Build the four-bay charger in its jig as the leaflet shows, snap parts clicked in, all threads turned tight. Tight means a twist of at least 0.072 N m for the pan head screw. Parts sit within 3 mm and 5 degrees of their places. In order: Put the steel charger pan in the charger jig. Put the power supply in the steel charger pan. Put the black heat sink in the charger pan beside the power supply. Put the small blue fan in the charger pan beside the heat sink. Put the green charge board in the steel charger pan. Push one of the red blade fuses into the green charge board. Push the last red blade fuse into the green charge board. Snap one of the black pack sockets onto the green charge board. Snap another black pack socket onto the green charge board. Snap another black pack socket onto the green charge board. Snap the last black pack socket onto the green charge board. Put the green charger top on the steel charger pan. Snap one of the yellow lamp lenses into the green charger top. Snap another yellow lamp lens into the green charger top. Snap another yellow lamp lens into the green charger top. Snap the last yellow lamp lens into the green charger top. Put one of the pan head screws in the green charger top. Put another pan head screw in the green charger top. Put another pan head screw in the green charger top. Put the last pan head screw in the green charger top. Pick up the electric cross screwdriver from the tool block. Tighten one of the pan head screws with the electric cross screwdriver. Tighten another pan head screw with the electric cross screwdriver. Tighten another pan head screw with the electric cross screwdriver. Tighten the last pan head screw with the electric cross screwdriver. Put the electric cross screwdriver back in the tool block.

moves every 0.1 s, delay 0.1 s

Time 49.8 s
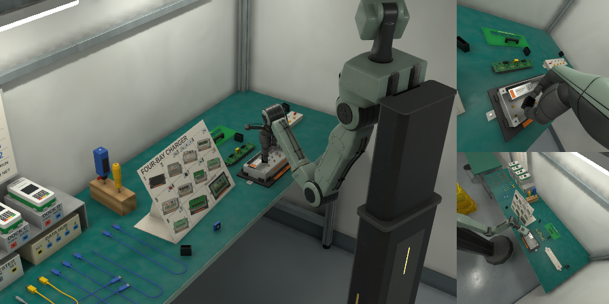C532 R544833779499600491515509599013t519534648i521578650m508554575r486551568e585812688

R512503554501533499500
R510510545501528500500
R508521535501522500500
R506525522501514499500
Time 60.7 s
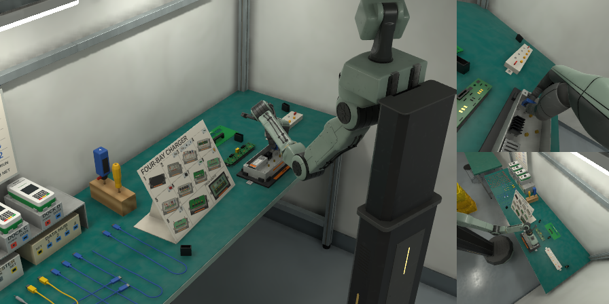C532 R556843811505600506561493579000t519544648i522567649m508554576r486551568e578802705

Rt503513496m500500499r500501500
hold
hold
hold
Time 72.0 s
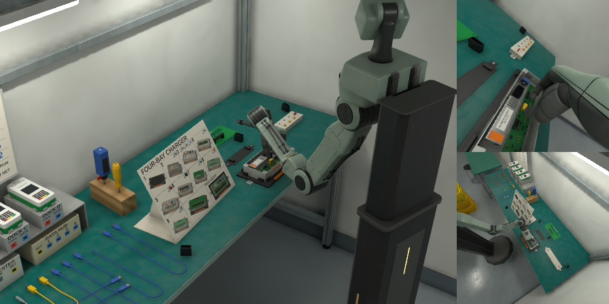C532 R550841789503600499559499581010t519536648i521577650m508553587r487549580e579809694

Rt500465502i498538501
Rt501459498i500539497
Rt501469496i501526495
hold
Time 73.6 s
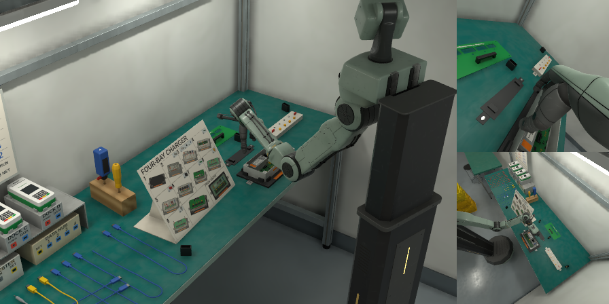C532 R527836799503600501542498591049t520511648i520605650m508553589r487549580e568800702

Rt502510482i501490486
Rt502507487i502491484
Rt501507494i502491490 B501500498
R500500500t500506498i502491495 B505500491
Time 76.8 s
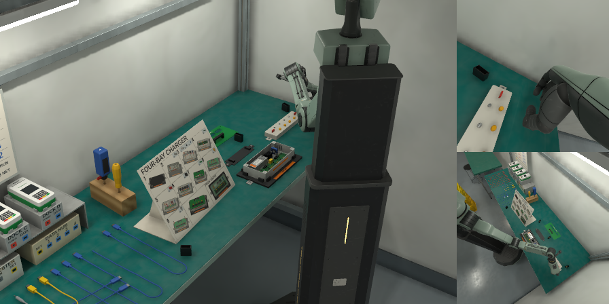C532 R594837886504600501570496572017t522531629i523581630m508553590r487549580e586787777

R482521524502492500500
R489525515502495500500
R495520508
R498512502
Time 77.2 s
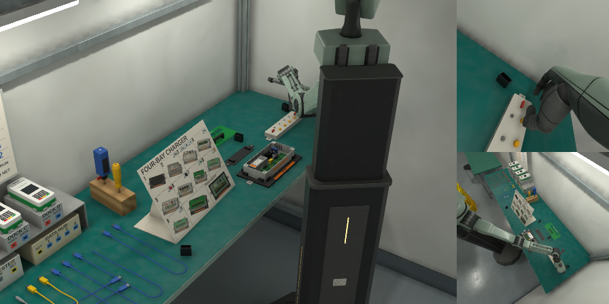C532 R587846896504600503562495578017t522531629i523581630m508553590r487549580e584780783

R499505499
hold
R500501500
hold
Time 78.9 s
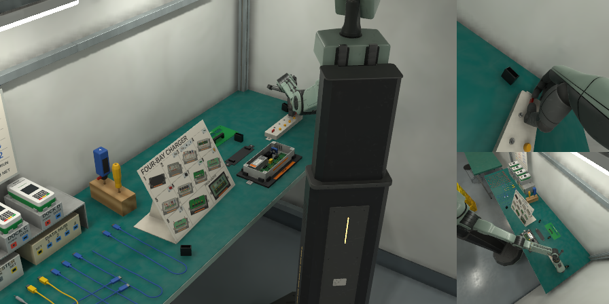C532 R587853896504600505561494579005t523538629i524571631m508553590r487549580e584779784

Rt500502498i500498498m500500497r500500498
Rt500505498i500496498m500500496r500500497
Rm500500496r500500497
Ri501495499r500501497
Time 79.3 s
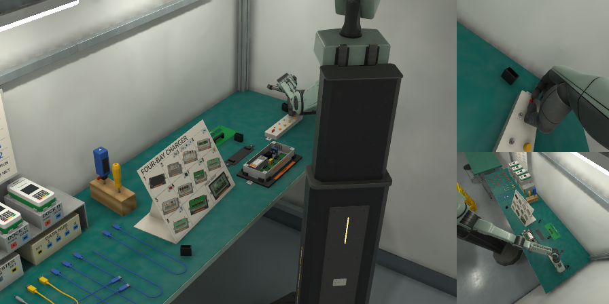C532 R587853896504600505561494579005t522538629i524570630m508553587r487549577e584779784

Rt501505498i501495498m500500498r500501497
Rt501506497i501494497m500500498
Rt501507497m500500497r500500498
hold
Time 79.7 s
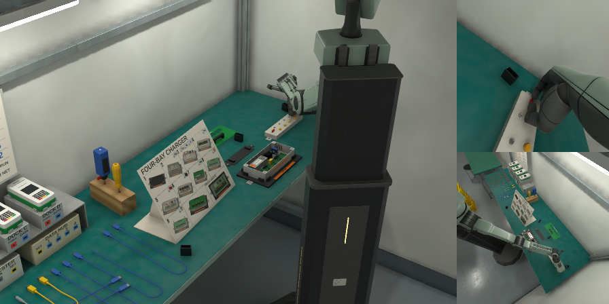C532 R587852896504600505561494579004t522538629i524570631m508553583r487549574e584779784

Rt501508497i501493497m500500498r500500498
hold
R500500500t501509496i501492496m500500498r500501498
R500497500i502491496m500500498r500501498
R500492500t501511495i502490495m500500497r500501498
R500486500
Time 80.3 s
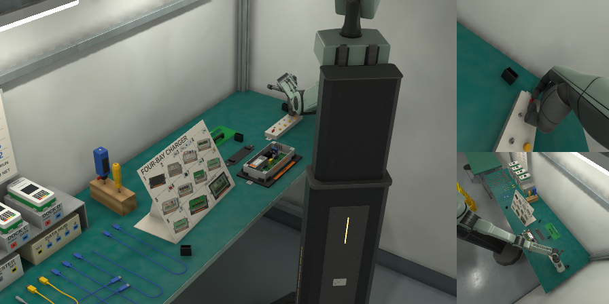C532 R587852896504600505561494579004t522538629i524570631m508553580r487550571e584780783

R500483499t502512495i502489494m500501498r500500498
R498486494
R495491487t502513494i502488493m500501498r500501498
R491496477
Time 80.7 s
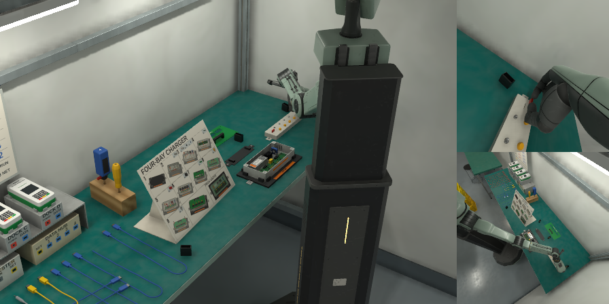C532 R586845894504600505561494579005t522538629i525570631m508554578r487551569e584785779

R488499468
R487500462
R484501457
R482501453
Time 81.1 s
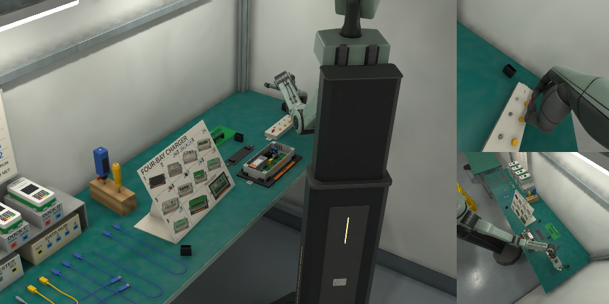C532 R581844880504600506561493579005t522538629i524570631m508554576r486552568e583798764

R481501448
R480501445
R483501453
R488501466
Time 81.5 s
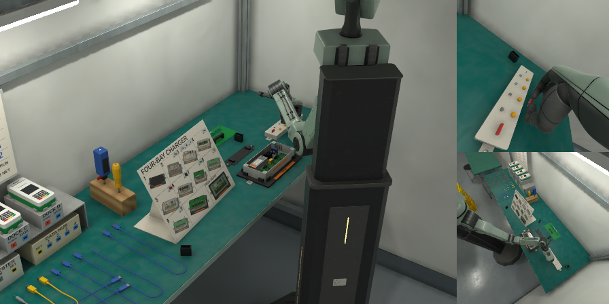C532 R573844857504600506561493579005t522538629i524570631m508554576r486552568e583809746

R493501480
hold
hold
hold
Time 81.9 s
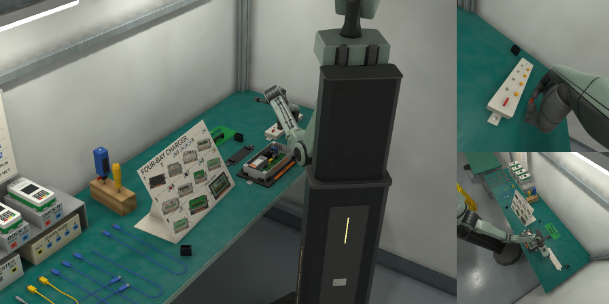C532 R570845850504600505561494579005t522538629i524570631m508554576r486552568e583811742

R500500500499500500500
R500501500
Re500495499
Re501490497
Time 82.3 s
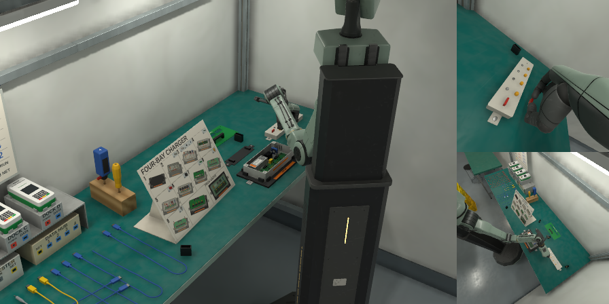C532 R570845850504600504561494579005t522538629i524570631m508554576r486552568e583810743

Re501486497
Re501485496
Re501485497
R500500500e501487497
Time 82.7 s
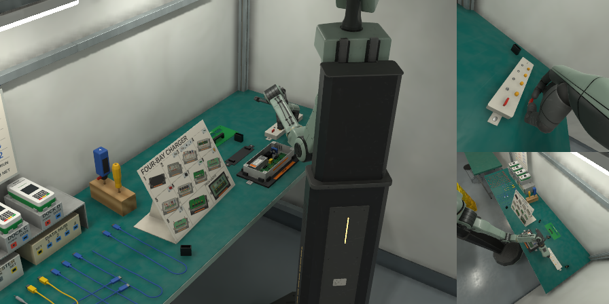C532 R570845850504600504561494579005t522538629i524570631m508554576r486552568e583803742

Re501490498
hold
hold
hold
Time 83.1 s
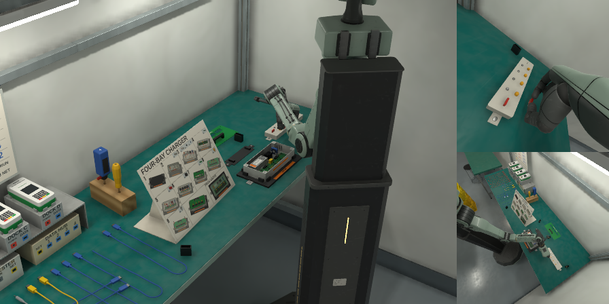C532 R570845850504600504561494579005t522538629i524570631m508554576r486552568e584801741

hold
R498491495
R495483487
R490484472
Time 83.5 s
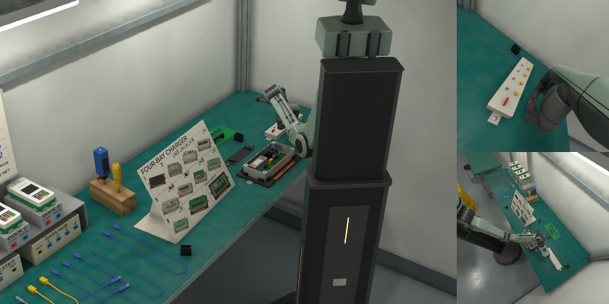C532 R570842848504600504561494579005t522538629i524570631m508554576r486552568e584802739

R484489457
R480495447500500500500
R479499444
R479501443
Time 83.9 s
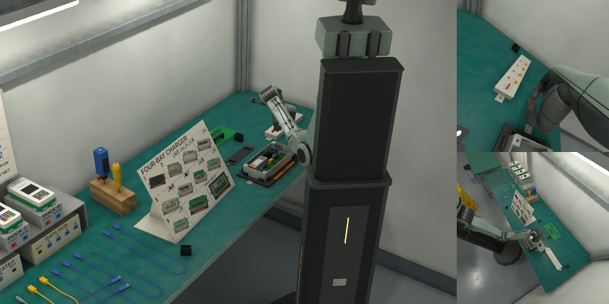C532 R563838829504600505561493579005t522538629i524570631m508554576r486552568e586806724

R479500443
R479500443
R479501442
R479503443499500500500
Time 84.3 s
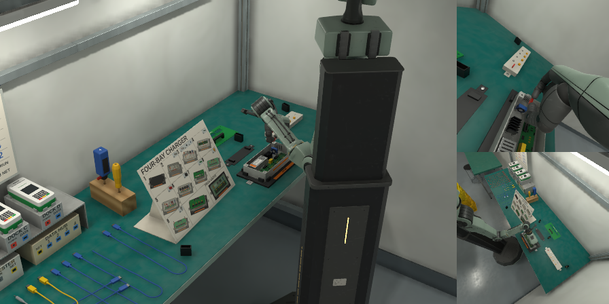C532 R553838803504600506561493579005t522538629i524570631m508554576r486552568e591809710

R480505446
R484513457
R489521471
R495521485
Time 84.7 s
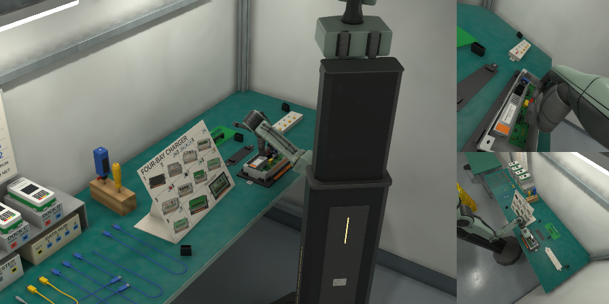C532 R546842782504600506561492579005t522538629i524570631m508554576r486552568e597809704

R498515495
R500508499
hold
hold
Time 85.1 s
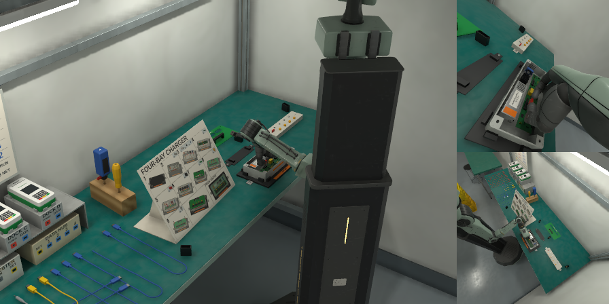C532 R545847780504600505561494579005t522538629i524570631m508554576r486552568e598809703

hold
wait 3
R500504500500501501500
R500508501500502502500
R500510500
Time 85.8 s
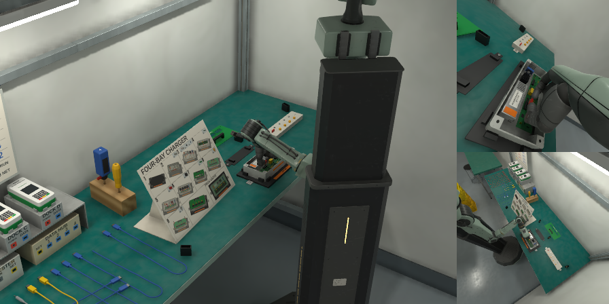C532 R545849780503600505562494578005t522538629i524570631m508554576r486552568e598809703

R500510499500500501500
R501512499
R501514499
hold
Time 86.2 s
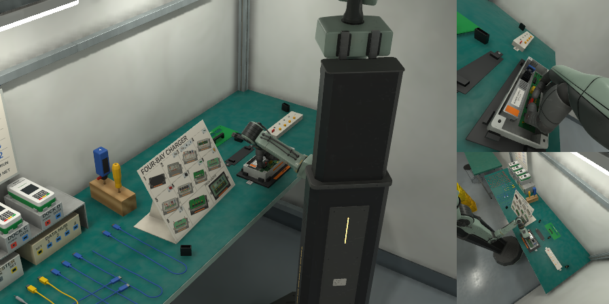C532 R545851780501600506562495578005t522538628i524570630m508554576r486552568e599809703

R500509499
hold
hold
R500503500t501507498i501493498
R499499501t500500501i500499500
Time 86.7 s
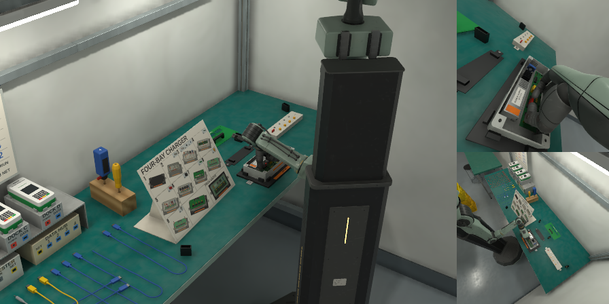C532 R545851780501600505562495578005t522538628i524570630m508554576r486552568e599809703

R499498501t500499500i500501500
hold
Rt500498499i500502499
Ri500502500m500500501r500500501
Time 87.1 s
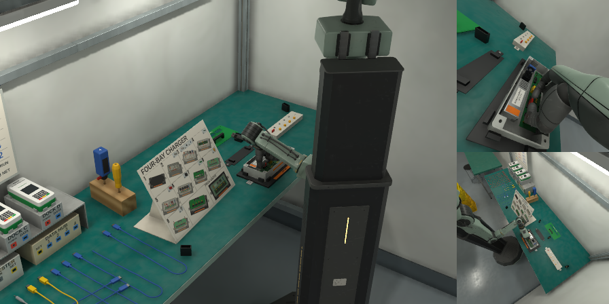C532 R545851780501600505562495578006t522537628i524571630m508554576r486552568e599809703

Rt500494500i499507500m500499506r500498505
R500498500t500493501i499509501m500498509r500499506
R500490501t500495501m500498509r500499506
R501482503t500499501m500500507r500499506
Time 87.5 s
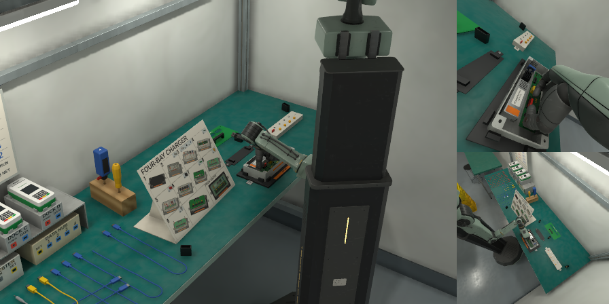C532 R545849780501600505562495578016t522530628i523580630m508552585r487550574e598809703

R503482516r500498505
R506486532m500501503r500499504
R508493548
R510498558500500499500m500500501r500500501
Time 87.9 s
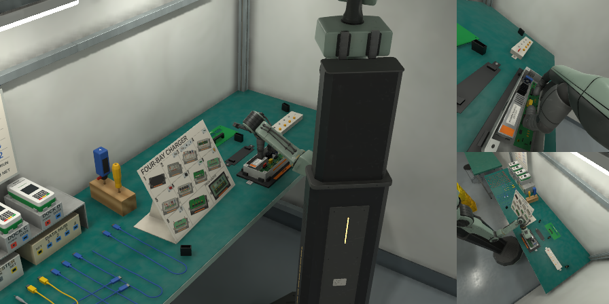C532 R547843793501600504562496578017t522531629i523581630m508553589r487549579e593809708

R511499563
R512500563
R512500563
R511499564
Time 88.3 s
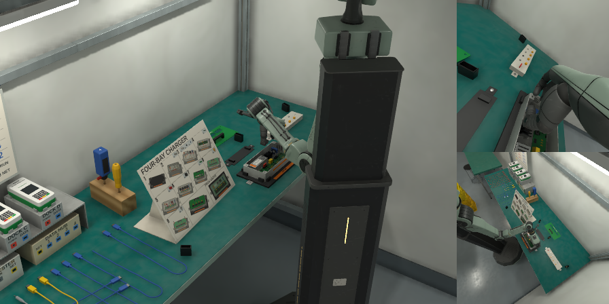C532 R552843821502600503562496578016t522531629i523581630m508553590r487549579e584806724

R511499564
R511501562501500499500
R510505554
R508509543
